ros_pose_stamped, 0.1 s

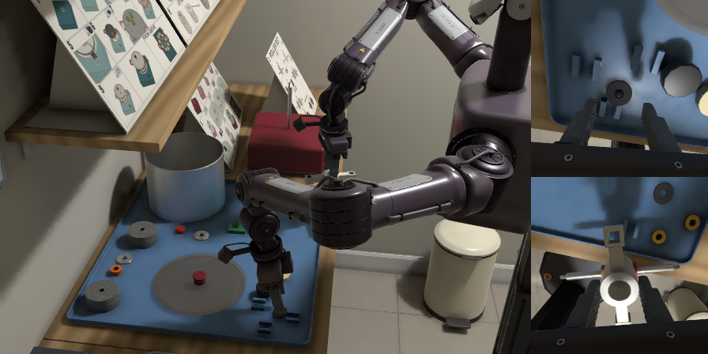R 421 -120 144, 0 0 -100, 49 -87 0, 41. L 424 272 51, -20 -7 -98, 31 -95 0, 50. Base. Camera 99 1273 1008, 29 -80 -52, -94 -34 1
right_pose: {position: {x: 0.4208, y: -0.1195, z: 0.1442}, orientation: {x: -0.967, y: -0.254, z: 0.001, w: 0.002}}
right_gripper: {position: 0.0413}
left_pose: {position: {x: 0.4240, y: 0.2717, z: 0.0509}, orientation: {x: 0.982, y: 0.158, z: -0.104, w: 0.017}}
left_gripper: {position: 0.0505}
base: {forward: 0.0000, left: 0.0000, turn_left: 0.000}

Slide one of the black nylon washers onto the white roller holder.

right_pose: {position: {x: 0.4205, y: -0.1193, z: 0.1448}, orientation: {x: -0.967, y: -0.254, z: 0.001, w: 0.002}}
right_gripper: {position: 0.0315}
left_pose: {position: {x: 0.4223, y: 0.2720, z: 0.0396}, orientation: {x: 0.982, y: 0.159, z: -0.103, w: 0.017}}
base: {forward: -0.0001, left: 0.0001, turn_left: 0.000}
